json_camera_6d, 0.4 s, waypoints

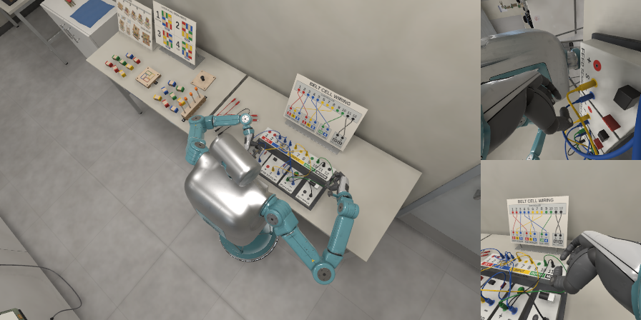R 434 95 1352, -41 -15 90, 69 -69 20, 9, tips 17 30 106, 18 64 108, 7 44 75. L 104 -21 1594, 72 66 19, 62 -75 23, 11, tips 18 -28 107, 18 -66 108, 6 -44 74. Base. Camera 2387, -13 -39 -91
{"right": {"position": [0.434, 0.095, 1.352], "rotation": [-0.592, -0.702, -0.395, 0.691, -0.695, 0.199], "gripper": 0.009, "thumb": [0.017, 0.030, 0.106], "index": [0.018, 0.064, 0.108], "middle": [0.007, 0.044, 0.075]}, "left": {"position": [0.104, -0.021, 1.594], "rotation": [-0.294, 0.049, 0.955, 0.624, -0.747, 0.231], "gripper": 0.011, "thumb": [0.018, -0.028, 0.107], "index": [0.018, -0.066, 0.108], "middle": [0.006, -0.044, 0.074]}, "base": [0.000, 0.000, 0.000]}

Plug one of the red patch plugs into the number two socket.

{"right": {"position": [0.434, 0.095, 1.352], "rotation": [-0.591, -0.703, -0.395, 0.691, -0.694, 0.200], "gripper": 0.009, "thumb": [0.017, 0.030, 0.106], "index": [0.018, 0.064, 0.108], "middle": [0.007, 0.044, 0.075]}, "left": {"position": [0.102, -0.024, 1.590], "rotation": [-0.293, 0.051, 0.955, 0.625, -0.745, 0.232], "gripper": 0.013, "thumb": [0.018, -0.025, 0.112], "index": [0.016, -0.071, 0.114], "middle": [0.006, -0.044, 0.074]}, "base": [0.000, 0.000, 0.000]}
